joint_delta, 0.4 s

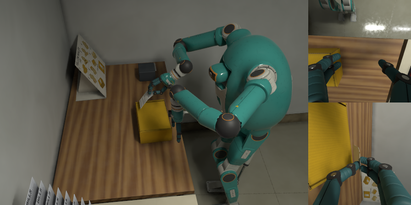R joints 64 40 -63 125 15 -94 82, 494 -59 199, 80 7 -60, 60 3 80, 0, tips 0 -6 145, 12 7 146, -12 6 146. L joints 73 70 -65 119 87 -86 -25, 389 230 166, 0 0 -100, -1 100 0, 90, tips 0 54 146, 12 -53 146, -12 -53 147. Torso joints 483. Base. Camera 548 1348 1238, -4 -78 -62, -100 7 -3

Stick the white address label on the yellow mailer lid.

R532402482451492448515500t500510496i500491496m500490496 L500500501501500500500501t500500500i500499500m500500500 B500500500
